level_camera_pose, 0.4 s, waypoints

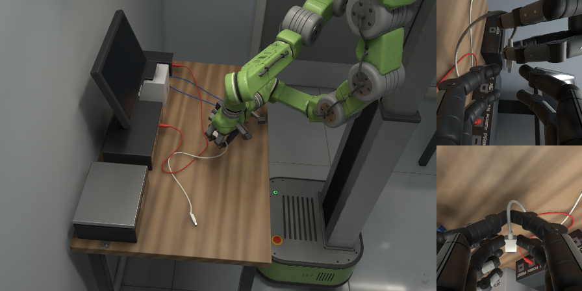R 64 969 937, -13 97 20, -76 3 -65, 0, tips 19 -4 145, 18 5 145, -18 15 146, -18 -12 146. L 49 969 998, -74 5 -67, -3 -100 -4, 22, tips 18 19 147, 18 -19 147, -18 -18 146, -18 18 146. Base. Camera 1086, 4 73 68, 100 -6 0
R516742484487597520424503435000t500500500i500500500m500500500r500500500 L512742500426505433497400496022t500500500i500500500m500500500r500500500 B500500500

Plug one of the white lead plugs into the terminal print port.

R514742486t500523486i500467478m500464479r500536478 L526743502434514427493401488022i500500499
